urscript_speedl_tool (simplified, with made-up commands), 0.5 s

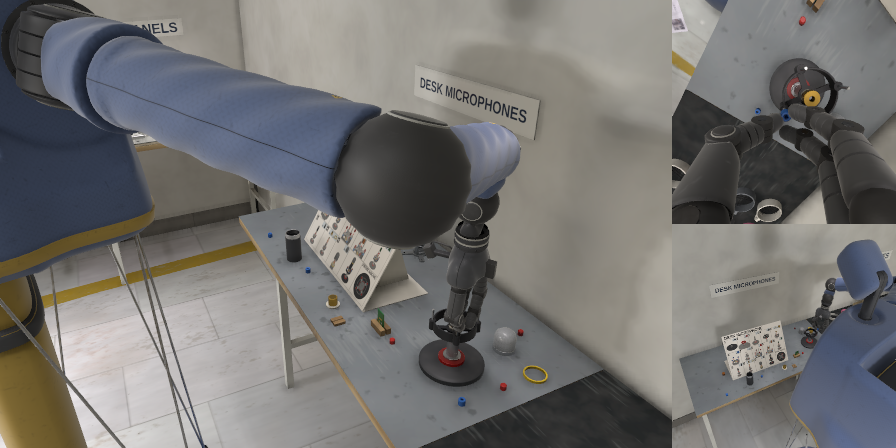R 229 638 837, 1 100 8, 54 -7 84, 0, tips 0 -12 176, 15 14 178, -15 4 175. Base. Camera 797, -1 45 89, 100 3 0

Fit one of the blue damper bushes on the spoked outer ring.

speedl(in_tool([0.000, -0.003, 0.024, 0.00, 0.00, 0.00]), a=5)
rq_move(255)
set_thumb([0.000, 0.013, -0.007])
set_index([0.000, -0.014, -0.007])
set_middle([0.000, -0.011, -0.006])
set_base([0.000, 0.000, 0.000])
